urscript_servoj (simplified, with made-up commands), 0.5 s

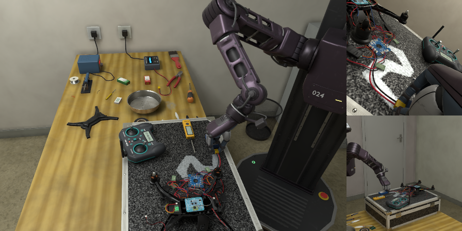R joints -51 138 34 126 61 -68 135, 471 -217 789, 7 10 -99, 70 -71 -2, 0, tips 13 31 104, 13 48 105, 6 37 56, -8 33 50, -18 33 45. Torso joints 478. Camera 988 -28 1345, -65 -44 -62, -58 81 3
servoj([-0.8957, 2.4131, 0.5961, 2.2022, 1.0612, -1.1817, 2.3529])
rq_move(255)
set_thumb([0.013, 0.031, 0.104])
set_index([0.013, 0.048, 0.105])
set_middle([0.006, 0.037, 0.056])
set_ring([-0.008, 0.033, 0.050])
set_little([-0.018, 0.033, 0.045])
set_torso([0.478])

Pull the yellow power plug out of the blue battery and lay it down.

servoj([-0.9153, 2.1901, 0.5811, 2.3292, 0.7289, -1.1259, 2.5474])
rq_move(254)
set_thumb([0.015, 0.051, 0.095])
set_index([0.017, 0.026, 0.095])
set_middle([0.006, 0.038, 0.052])
set_ring([-0.008, 0.034, 0.048])
set_little([-0.018, 0.034, 0.043])
